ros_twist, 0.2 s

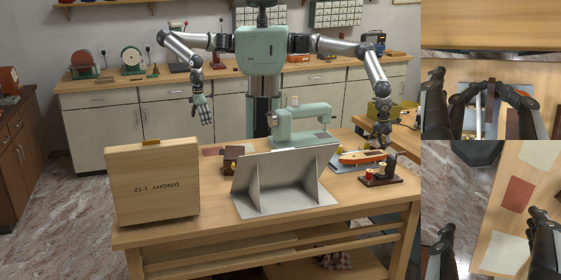R 423 -301 951, 1 1 -100, 71 71 1, 126, tips 0 -75 145, 23 74 147, 0 74 147, -23 74 147. L 422 662 846, -15 16 -98, 93 37 -8, 8, tips 0 15 144, 23 -84 142, 0 -11 146, -23 -88 140. Base. Camera 2246 211 1675, -88 -22 -41, -22 97 -4

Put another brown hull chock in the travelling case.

right_twist: {linear: {x: 0.000, y: 0.000, z: 0.000}, angular: {x: 0.00, y: 0.00, z: 0.00}}
right_gripper: {position: 0.126}
right_thumb: {thumb_x: 0.000, thumb_y: 0.000, thumb_z: 0.000}
right_index: {index_x: 0.000, index_y: 0.000, index_z: 0.000}
right_middle: {middle_x: 0.000, middle_y: 0.000, middle_z: 0.000}
right_ring: {ring_x: 0.000, ring_y: 0.000, ring_z: 0.000}
left_twist: {linear: {x: -0.004, y: -0.016, z: 0.152}, angular: {x: 0.00, y: 0.00, z: 0.00}}
left_gripper: {position: 0.000}
left_thumb: {thumb_x: 0.000, thumb_y: 0.000, thumb_z: 0.000}
left_index: {index_x: 0.000, index_y: 0.015, index_z: 0.008}
left_middle: {middle_x: 0.000, middle_y: 0.000, middle_z: 0.000}
left_ring: {ring_x: 0.000, ring_y: 0.008, ring_z: 0.009}
cmd_vel: {linear: {x: 0.000, y: 0.000}, angular: {z: 0.00}}
